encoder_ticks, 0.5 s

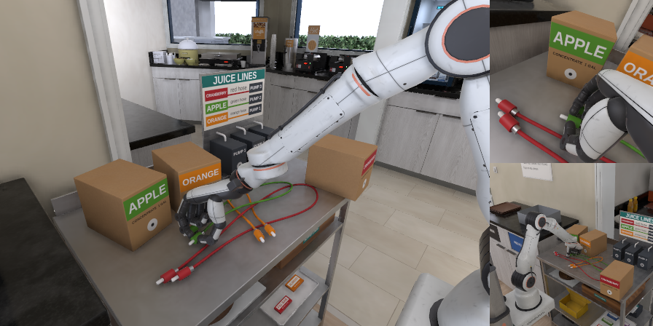R joints -7 22 116 -91 -24 111, 644 201 4, -4 36 -93, 97 24 5, 2, tips 24 49 155, 26 83 156, 9 62 100, -14 58 89, -31 57 80. Torso joints 466. Base. Camera 172 521 504, 62 -66 -44, -72 -69 2
1968,2295,3364,1014,1769,3317,2,24,49,155,26,83,156,9,62,100,-14,58,89,-31,57,80,466,0,0,2048

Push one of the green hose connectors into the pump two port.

1969,2282,3370,984,1760,3346,1,25,58,151,27,75,153,9,62,96,-14,59,85,-29,57,78,466,0,0,2048
